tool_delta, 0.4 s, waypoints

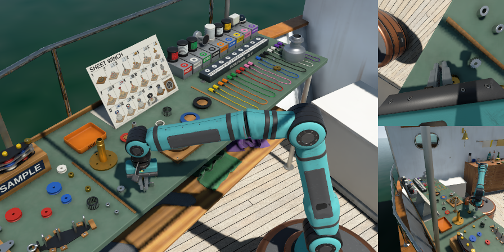R -173 1128 1000, 0 100 0, -99 0 -11, 7. Base. Camera 1168, 0 64 77, 100 0 0

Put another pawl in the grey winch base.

R446462442500500444499 B500500500
